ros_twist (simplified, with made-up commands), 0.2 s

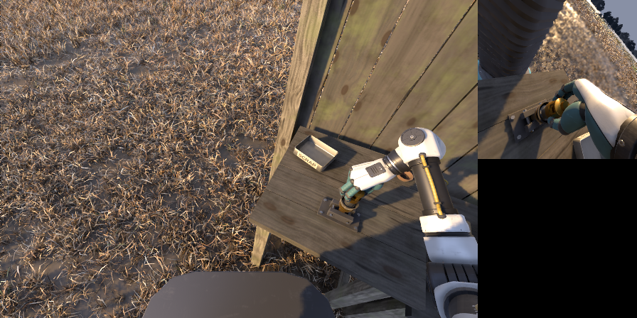R 399 -366 140, 2 0 -100, -15 99 0, 30, tips 15 23 124, 23 69 125, 5 68 124, -10 43 56, -22 42 51. Base. Camera 69 -7 737, 62 1 -78, 1 -100 0

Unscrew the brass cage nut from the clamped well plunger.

twist: {linear: {x: 0.001, y: 0.000, z: -0.003}, angular: {x: 0.01, y: 0.04, z: -0.12}}
gripper: {position: 0.017}
thumb: {thumb_x: -0.008, thumb_y: -0.090, thumb_z: 0.030}
index: {index_x: 0.006, index_y: 0.038, index_z: 0.013}
middle: {middle_x: -0.001, middle_y: 0.026, middle_z: 0.011}
ring: {ring_x: 0.000, ring_y: 0.000, ring_z: 0.000}
little: {little_x: 0.000, little_y: 0.000, little_z: 0.000}
cmd_vel: {linear: {x: 0.000, y: 0.000}, angular: {z: 0.00}}
